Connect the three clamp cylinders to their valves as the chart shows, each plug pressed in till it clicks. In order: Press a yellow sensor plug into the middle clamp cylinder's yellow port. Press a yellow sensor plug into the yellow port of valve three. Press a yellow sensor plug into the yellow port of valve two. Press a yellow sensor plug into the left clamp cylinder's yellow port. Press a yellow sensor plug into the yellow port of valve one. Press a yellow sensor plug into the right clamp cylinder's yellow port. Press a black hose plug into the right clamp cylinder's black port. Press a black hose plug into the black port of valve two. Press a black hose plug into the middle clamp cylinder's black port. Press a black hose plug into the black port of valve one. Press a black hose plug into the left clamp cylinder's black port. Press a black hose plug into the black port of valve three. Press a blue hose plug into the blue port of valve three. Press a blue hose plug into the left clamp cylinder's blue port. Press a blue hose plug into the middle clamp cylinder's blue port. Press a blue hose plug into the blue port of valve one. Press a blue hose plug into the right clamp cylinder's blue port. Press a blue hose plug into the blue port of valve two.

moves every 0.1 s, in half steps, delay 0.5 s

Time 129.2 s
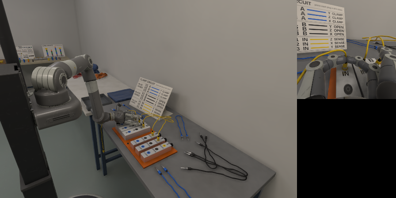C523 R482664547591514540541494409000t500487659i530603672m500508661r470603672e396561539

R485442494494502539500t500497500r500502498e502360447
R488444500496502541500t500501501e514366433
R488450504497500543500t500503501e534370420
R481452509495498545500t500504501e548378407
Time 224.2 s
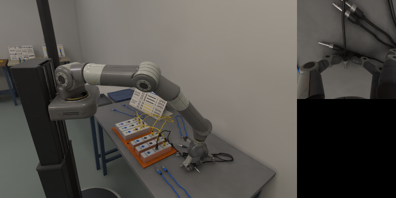C523 R575685439501600503586497551024t500475658i530622659m500522660r470624657e504548423

R510466488508498509500
R506478489505500507500
R503488495
hold
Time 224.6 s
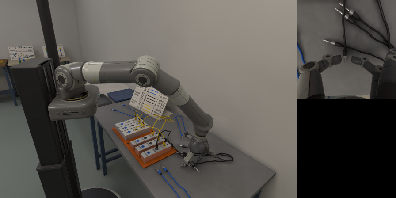C523 R576675439501600504586497551024t500475658i530622659m500522660r470624657e502540421

R500500500
hold
hold
hold
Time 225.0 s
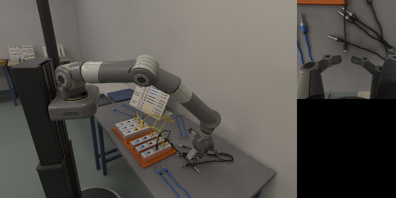C523 R577668437495600509586499552024t500475658i530622659m500522660r470624657e501541419

hold
R493514509
R487530518502502498500
R482540525502504498500e497510494
R482542525499506496500e502512500
R485544521
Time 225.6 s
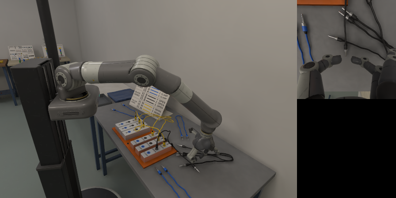C523 R577668436495599509586500552024t500475658i530622659m500522660r470624657e501541419

R490544514500502498500
R495536505
R498524500
hold
